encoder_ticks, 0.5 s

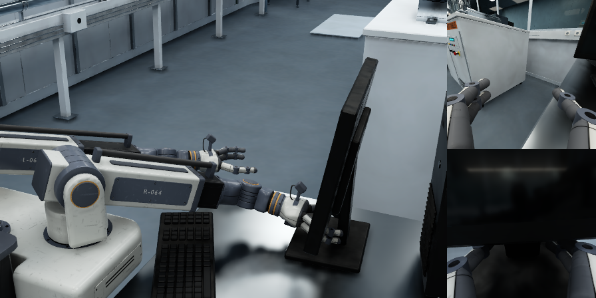R joints 37 71 45 -93 -49 -164, 414 -676 53, 5 -98 -18, -100 -5 0, 83, tips 0 -52 145, 12 48 147, -12 48 147. L joints -35 74 147 116 -19 -29, 646 -337 63, 61 -78 -12, -79 -62 1, 103, tips 0 60 145, 12 -59 147, -12 -59 147. Torso joints 499. Camera -854 -910 820, 84 36 -41, 40 -92 1
2470,2855,45,987,1491,187,83,0,-52,145,12,48,147,-12,48,147,1647,2892,147,3371,1837,1717,103,0,60,145,12,-59,147,-12,-59,147,499

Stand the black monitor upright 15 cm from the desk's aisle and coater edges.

2489,2856,53,972,1516,195,68,0,-45,145,12,39,147,-12,38,147,1647,2891,148,3371,1837,1716,103,0,60,145,12,-60,146,-12,-60,146,499
